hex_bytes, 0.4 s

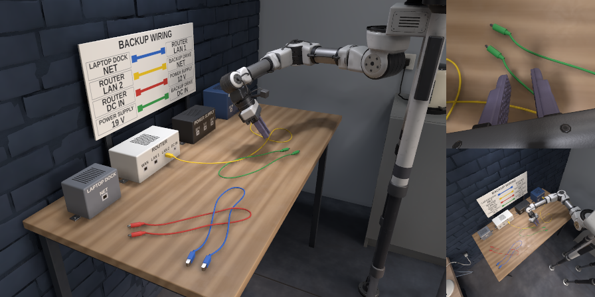R 151 508 1193, 55 82 -12, -21 0 -98, 26. Base. Camera 597, 0 43 90, 100 1 0

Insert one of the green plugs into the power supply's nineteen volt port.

87F7199C8B4280B34EC38800800800
